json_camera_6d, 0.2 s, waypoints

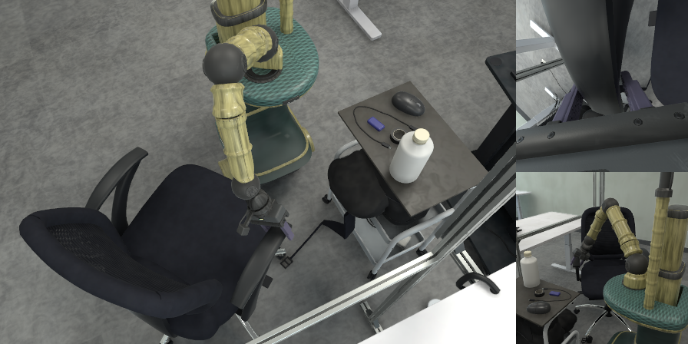R 68 183 1217, 45 67 59, -79 -2 61, 54. Camera 1813, -7 -48 -88
{"arm": {"position": [0.068, 0.183, 1.217], "rotation": [-0.420, 0.744, -0.520, -0.790, -0.017, 0.613], "gripper": 0.054}}

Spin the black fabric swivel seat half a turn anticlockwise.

{"arm": {"position": [0.070, 0.140, 1.241], "rotation": [-0.259, 0.788, -0.558, -0.824, 0.121, 0.553], "gripper": 0.045}}
